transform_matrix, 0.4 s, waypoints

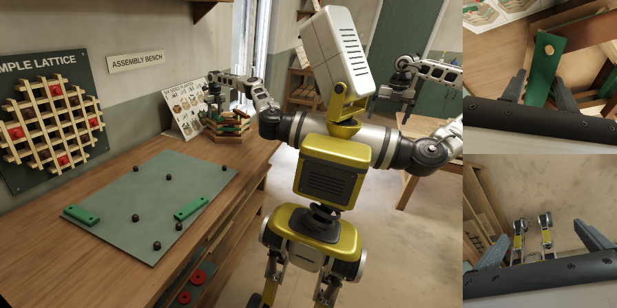R 378 -142 295, 0 0 -100, 0 -100 0, 110. L 396 664 139, 0 0 -100, 87 -50 0, 48. Base. Camera -728 -15 632, 78 39 -49, 46 -88 3
right matrix: 1.000 0.000 0.000 0.378 0.000 -1.000 0.000 -0.142 0.000 0.000 -1.000 0.295; gripper: 0.110
left matrix: 0.500 0.866 0.002 0.396 0.866 -0.500 0.002 0.664 0.003 0.000 -1.000 0.139; gripper: 0.048
base: 0.000 0.000 0.000

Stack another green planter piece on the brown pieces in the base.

left matrix: 0.500 0.866 0.002 0.394 0.866 -0.500 0.002 0.663 0.003 0.001 -1.000 0.168
